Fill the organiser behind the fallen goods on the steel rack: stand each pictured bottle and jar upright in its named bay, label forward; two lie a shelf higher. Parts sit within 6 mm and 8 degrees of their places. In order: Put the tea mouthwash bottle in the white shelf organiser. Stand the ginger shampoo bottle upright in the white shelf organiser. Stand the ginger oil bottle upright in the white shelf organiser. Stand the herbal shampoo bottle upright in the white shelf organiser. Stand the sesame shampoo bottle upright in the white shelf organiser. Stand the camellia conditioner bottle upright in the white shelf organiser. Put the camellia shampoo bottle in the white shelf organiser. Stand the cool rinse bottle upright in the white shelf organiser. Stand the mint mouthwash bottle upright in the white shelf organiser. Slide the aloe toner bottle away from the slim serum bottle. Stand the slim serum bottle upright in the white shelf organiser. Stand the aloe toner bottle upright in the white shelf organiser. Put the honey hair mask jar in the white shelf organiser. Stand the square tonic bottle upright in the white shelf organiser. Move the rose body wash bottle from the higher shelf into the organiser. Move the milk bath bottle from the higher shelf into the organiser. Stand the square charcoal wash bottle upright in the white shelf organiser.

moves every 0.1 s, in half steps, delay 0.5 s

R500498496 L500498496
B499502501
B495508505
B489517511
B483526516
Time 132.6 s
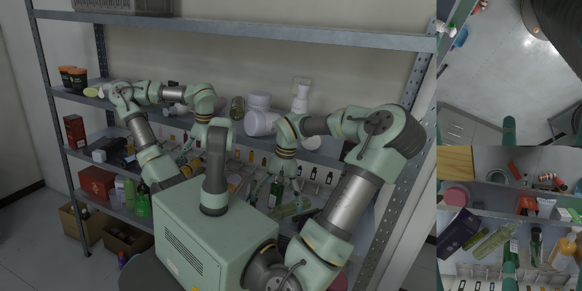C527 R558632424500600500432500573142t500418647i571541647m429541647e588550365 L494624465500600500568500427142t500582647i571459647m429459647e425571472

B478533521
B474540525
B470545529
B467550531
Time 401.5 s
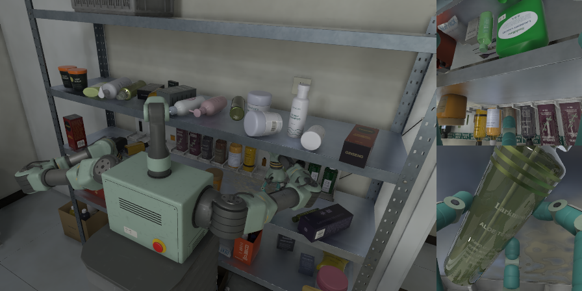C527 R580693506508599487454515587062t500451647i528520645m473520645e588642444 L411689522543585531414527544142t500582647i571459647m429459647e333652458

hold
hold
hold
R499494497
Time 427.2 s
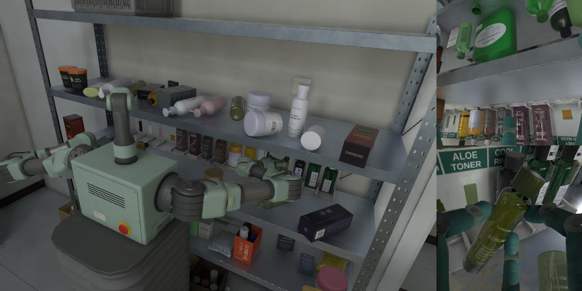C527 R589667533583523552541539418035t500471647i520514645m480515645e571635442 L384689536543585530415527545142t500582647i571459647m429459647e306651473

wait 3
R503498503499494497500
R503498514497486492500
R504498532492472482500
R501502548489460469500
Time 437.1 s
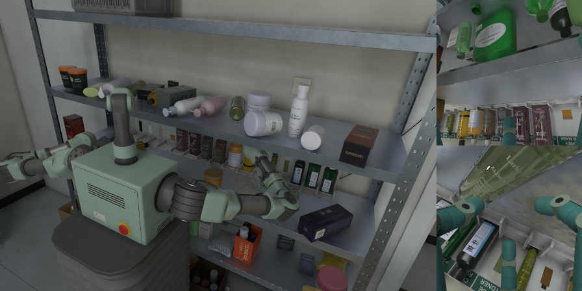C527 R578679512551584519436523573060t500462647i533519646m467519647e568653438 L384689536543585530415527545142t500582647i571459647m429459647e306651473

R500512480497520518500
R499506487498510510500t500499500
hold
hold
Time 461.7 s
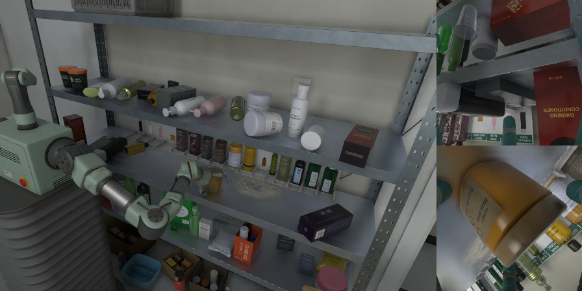C527 R502686524539562568531422554122t500429647i559534647m441534647e456662419 L276689588543585531415527545142t500582647i571459647m429459647e198651526

hold
hold
hold
R498502495
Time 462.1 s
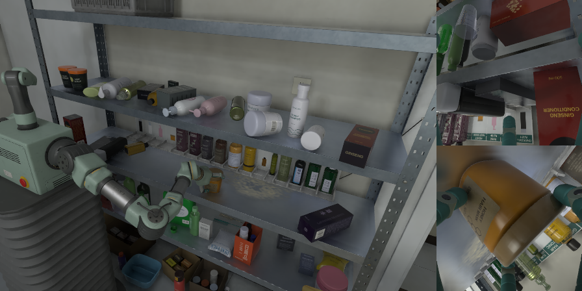C527 R503686524539561569530421553100t500444648i552527648m447528648e456662419 L276689589543585531415527545142t500582647i571459647m429459647e198651526

R498498495
R498492495
R497486497
R497484497500500500500
R497484497
hold
Rt500505500
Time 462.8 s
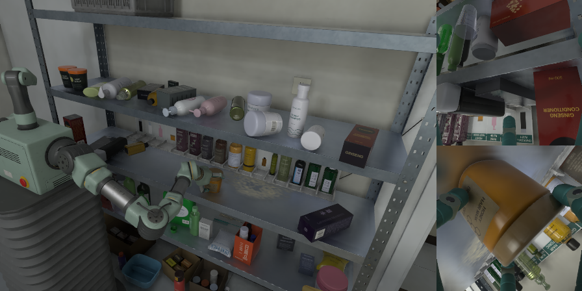C527 R503685524539561569530421553099t500445648i552527648m447528648e456662418 L276689588543585531415527545142t500582647i571459647m429459647e198651526

Rt500509499i480498499m520499499
Rt500511499m520499500
Rt500510499i480499500
Rt500509499
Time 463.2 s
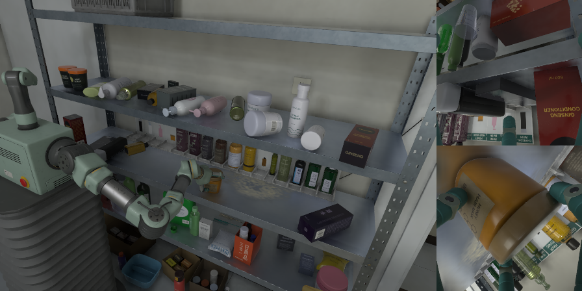C527 R503684524539562568531422554098t500444648i552523649m447524649e457660418 L276689588543585531415526545142t500582647i571459647m429459647e198651526

Rt500508498m520499499
hold
hold
R496492500
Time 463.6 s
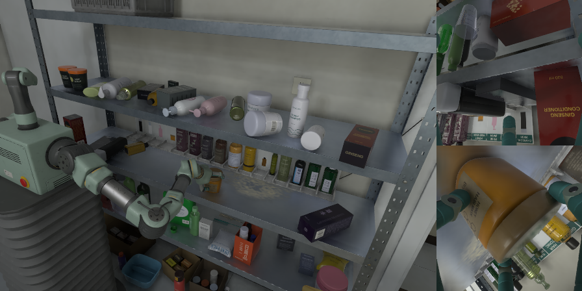C527 R503684524539562568531422554095t500448647i552522649m447523649e457660418 L276689588543585531415526545142t500582647i571459647m429459647e198651526

R492492503
R483490510500498500500
R473488519497498501500
R465482527
R461480531497498501500
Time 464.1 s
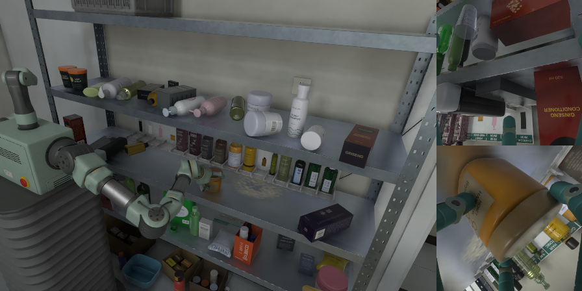C527 R503684524539562568531422554092t500453646i552523649m447524649e457660418 L276689588543585531415526545142t500582647i571459647m429459647e198651526

R455480535
R451482540497498501500e515502541
R445482544499498502500
R442482545
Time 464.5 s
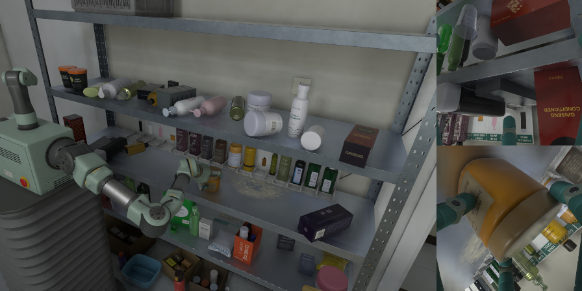C527 R500683526538563568531422555092t500453646i552523649m447524649e458659419 L276689588542585531415526545142t500582647i571459647m429459647e198651526

R441482547
R441484549500498500500
R442484550
R442484551503498499500
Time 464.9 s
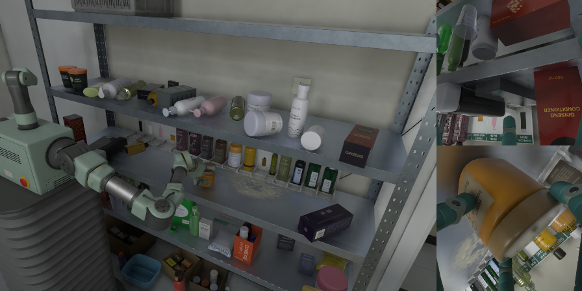C527 R493681532537564567531424557092t500453646i552523649m447524649e461657425 L276689588542585531415526545142t500582647i571459647m429459647e198651526

R443486552503498499500
R443488552
R443488552
R443488552e486534585
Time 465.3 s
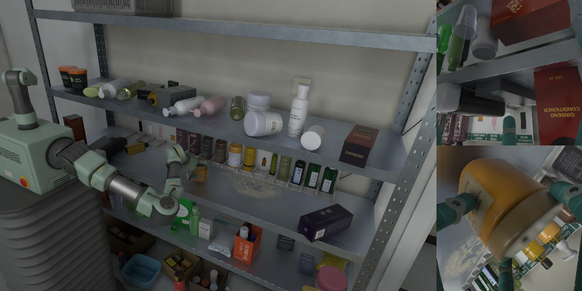C527 R483679541536565567531424557092t500453646i552523649m447524649e463661435 L276689588542585531415526545142t500582647i571459647m429459647e198651526

R443488552
R444488550
R447488549501502498500
R448488546
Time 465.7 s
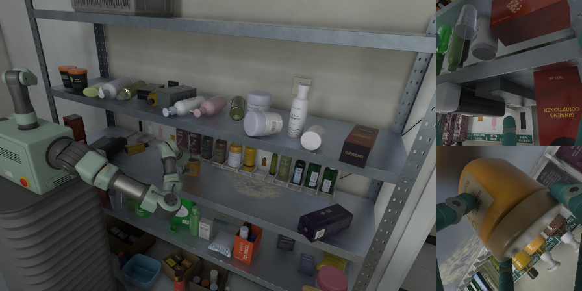C527 R473678551535565567530424558092t500453646i552523649m448524649e462667448 L276689589543585531415526545142t500582647i571459647m429459647e198651526

R459490535
R471492523
R485494511502500501500
hold
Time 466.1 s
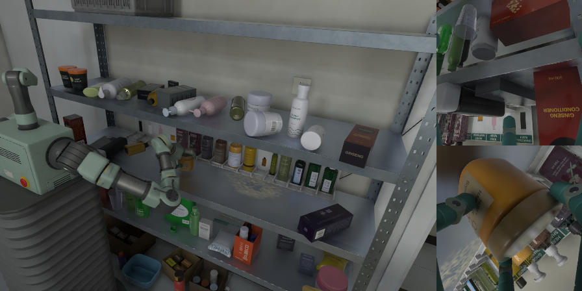C527 R464677561535565567530424558091t500453646i552523649m448524649e460672462 L276689589543585531415527545142t500582647i571459647m429459647e198651526

R499494497
hold
hold
hold
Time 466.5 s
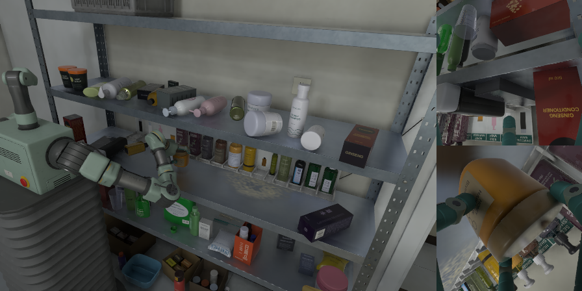C527 R456676569536565567530424558091t500453646i552523649m448524649e457674474 L276689589543585531415527545142t500582647i571459647m429459647e198651525

hold
hold
R500494496
hold
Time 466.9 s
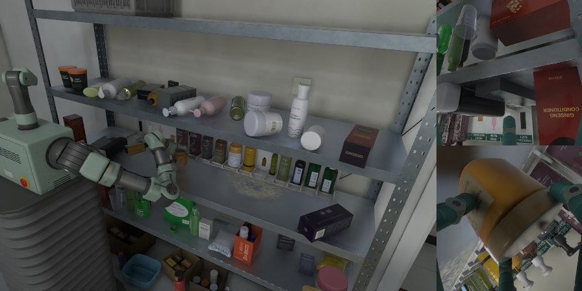C527 R455676570536565567531424557091t500453646i552523649m448524649e457674475 L276689588543585531415527545142t500582647i571459647m429459647e198651525

hold
R496494500500502500500
R490494509
R480496526498502499500
R473500543497502501500
R464500554497504501500
R462498560497504501500
R457494560497504501500
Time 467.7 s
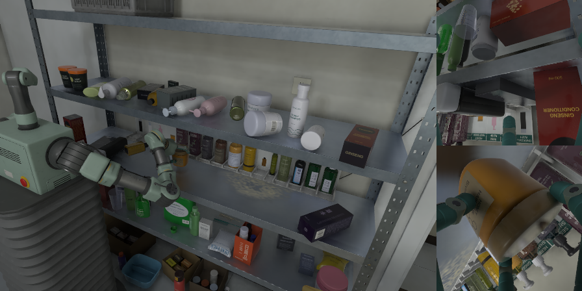C527 R455676570536565567531424557091t500453646i552523649m448524649e457674475 L276689589543585531415527545142t500582647i571459647m429459647e198651525

R457492560500506500500
R456488559500506500500
R456486559500506500500
R456482559500506500500
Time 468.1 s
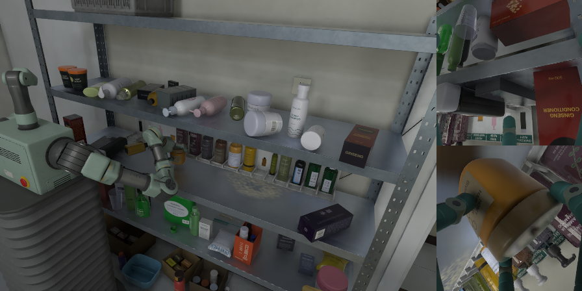C527 R450677578537567565533426558091t500453646i552523649m448524649e453675484 L276689589543585531415527545142t500582647i571459647m429459647e198651525

R454484559502506501500
R456482558503506499500
R455484557503506499500
R456484558503508499500
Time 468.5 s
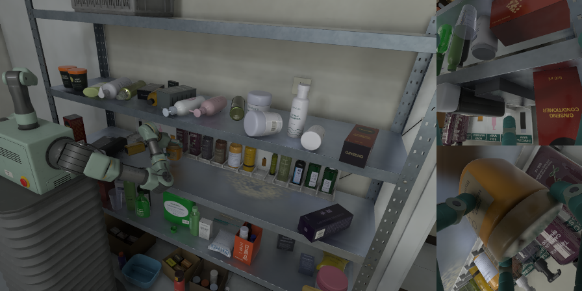C527 R443676590538568562536427558091t500454646i552523649m448524649e446675498 L276689589543585531415527545142t500582647i571459647m429459647e198651525

R456486558503508499500
R457490560501508498500
R459492561502508501500
R463498563502508501500
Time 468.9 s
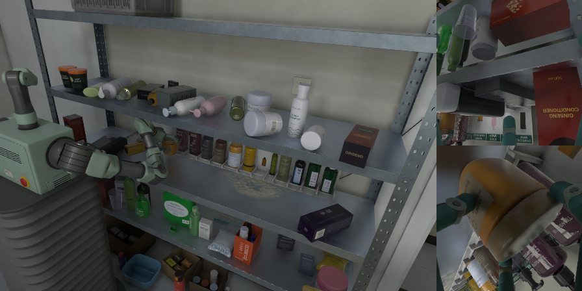C527 R435674601541568561538427557091t500454646i552523649m448524649e437673511 L276689589543585531415527545142t500582647i571459647m429459647e198651525

R469502563503510499500
R480508563501508498500
R491510563503508499500
R505508556
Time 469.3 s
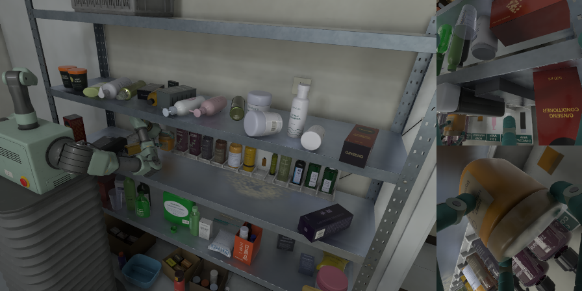C527 R427673613544568558541427555091t500454646i552523649m448524649e428669522 L276689589543585531415527545142t500582647i571459647m429459647e198651525

R515506547502504501500
R517502531
R516498518
Rt500504499
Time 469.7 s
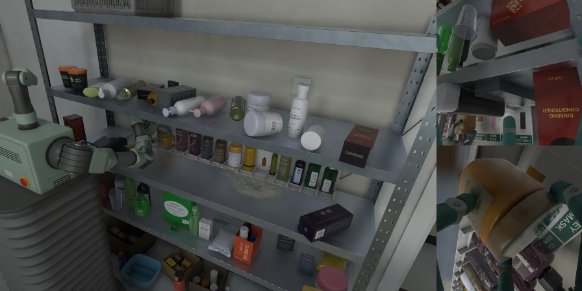C527 R422675625547568556544427553091t500454646i552523649m448524649e419663531 L276689589543585531415527545142t500582647i571459647m429459647e198651525

Rt500507498
Rt500510497
Rt500511497
R500494496t500510497
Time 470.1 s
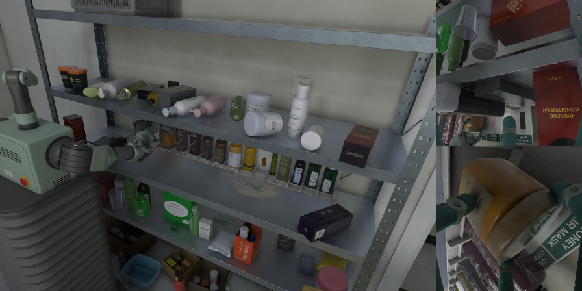C527 R425677634548569554546427551091t500454646i552523649m448524649e414657536 L276689589543585531415527545142t500582647i571459647m429459647e198651525

hold
hold
R499496493497498501500
R499500493497498503500
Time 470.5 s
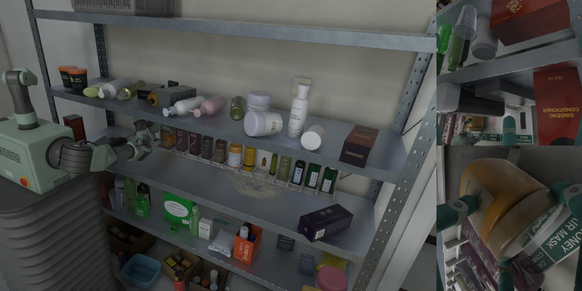C527 R425677635548568555545427551089t500458644i552524649m448524649e414656536 L276689589543585531415527545142t500582647i571459647m429459647e198651525

R499504493497498503500
R500504494
R500506494e502494501
R500506494
R500506494
